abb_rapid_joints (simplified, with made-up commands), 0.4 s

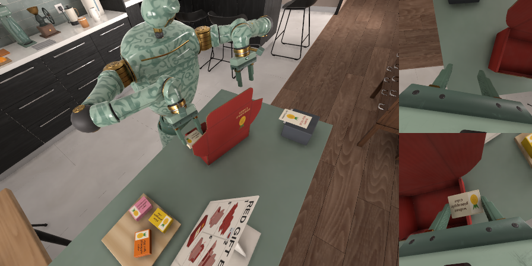R joints 111 40 -88 121 105 -106 -67, 529 -135 127, 44 2 -90, 3 -100 0, 69. L joints 110 57 -73 130 136 -125 -65, 451 229 170, 25 0 -97, 0 -100 0, 59. Torso joints 209. Base. Camera 957 -318 674, -58 30 -76, 57 81 -12
T_ROB_R: MoveAbsJ [110.8,39.7,-88.2,120.9,105.1,-106.1,-66.7], v10, fine, tool0;
T_ROB_R: g_MoveTo 69.3;
T_ROB_L: MoveAbsJ [109.6,57.3,-73.3,129.7,135.6,-124.5,-64.6], v10, fine, tool0;
T_ROB_L: g_MoveTo 59.2;
Set_torso [209.4];
Set_base [0.0,0.0,0.0];

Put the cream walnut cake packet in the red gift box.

T_ROB_R: MoveAbsJ [111.8,20.1,-89.7,106.0,105.3,-106.7,-61.6], v300, fine, tool0;
T_ROB_R: g_MoveTo 65.4;
T_ROB_L: MoveAbsJ [109.6,57.3,-73.2,129.7,135.5,-124.5,-64.7], v10, fine, tool0;
